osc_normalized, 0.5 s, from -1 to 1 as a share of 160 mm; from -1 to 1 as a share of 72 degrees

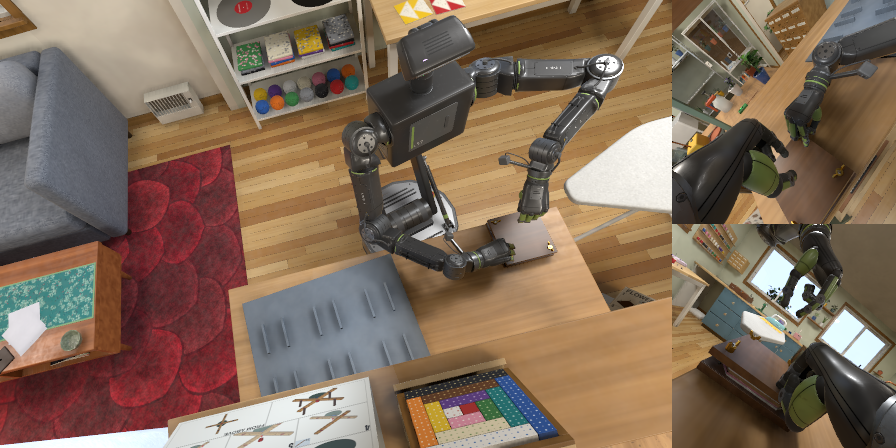R 483 67 900, 6 60 -79, 9 79 61, 0, tips 21 44 80, 17 51 125, 6 44 74, -10 40 67, -22 38 60. L 432 127 1016, 1 0 -100, -82 57 -1, 11, tips 15 -28 124, 15 -65 126, 6 -43 74, -10 -40 66, -22 -39 59. Base. Camera 728 -483 2226, -42 6 -91, 44 89 -14

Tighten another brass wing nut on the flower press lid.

[0.000, 0.000, 0.000, 0.000, 0.000, 0.000, 1.00, 0.000, 0.000, 0.000, 0.000, 0.000, 0.000, 0.000, 0.000, 0.000, 0.000, 0.000, 0.000, 0.000, 0.000, 0.000, 0.283, 0.176, -0.010, -0.006, 0.000, 0.520, 0.78, 0.000, 0.000, 0.000, 0.000, 0.000, 0.000, 0.000, 0.000, 0.000, 0.000, 0.000, 0.000, 0.000, 0.000, 0.000, 0.000, 0.000, 0.000]
